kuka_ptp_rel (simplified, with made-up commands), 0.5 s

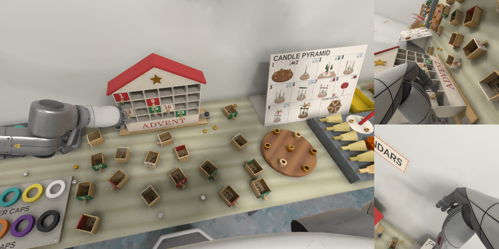R joints 84 76 -32 91 -98 103 -149, 580 -325 580, 0 0 -100, 100 0 0, 104, tips 9 -10 133, 25 112 135, 7 113 135, -11 113 131. L joints 73 70 -109 122 -2 -17 36, 571 161 133, 56 1 -83, -3 100 0, 37, tips 13 -14 134, 16 -88 136, 7 -47 80, -11 -43 72. Torso joints 749. Base. Camera 129 -14 659, 59 -11 -80, -18 -98 0

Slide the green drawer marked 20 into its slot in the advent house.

R: PTP_REL {A1 0.17, A2 -0.09, A3 -0.05, A4 -0.24, A5 -0.04, A6 0.09, A7 -0.13}
L: PTP_REL {A1 -7.16, A2 11.85, A3 0.48, A4 9.40, A5 -10.36, A6 -3.37, A7 4.70}
L: GRIP(38.3)
L: SET_index({index_x -0.1, index_y 1.2, index_z 0.0})
SET_torso({t1 -1.3})
